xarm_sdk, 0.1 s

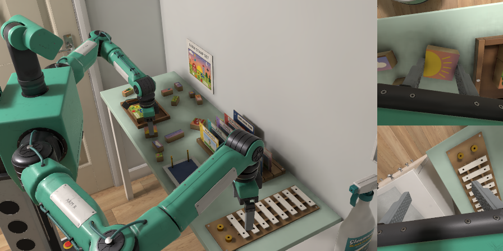R 601 -399 221, 0 0 -100, 0 100 0, 110. L 384 314 32, 1 -1 -100, -3 100 -1, 55. Base. Camera 393 -1112 1004, 9 82 -57, 99 -15 -6
right.set_servo_cartesian([600.6, -399.4, 220.6, -180.0, -0.1, -180.0])
right.set_gripper_position(850)
left.set_servo_cartesian([384.4, 314.0, 31.9, -179.6, 0.3, -178.4])
left.set_gripper_position(422)
base.move(0.0, 0.0, 0.0)

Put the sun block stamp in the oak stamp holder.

right.set_servo_cartesian([600.9, -399.5, 220.3, -180.0, -0.1, -180.0])
left.set_servo_cartesian([384.5, 313.4, 42.1, -179.6, 0.3, -178.4])
left.set_gripper_position(366)
base.move(0.0, 0.1, 0.0)
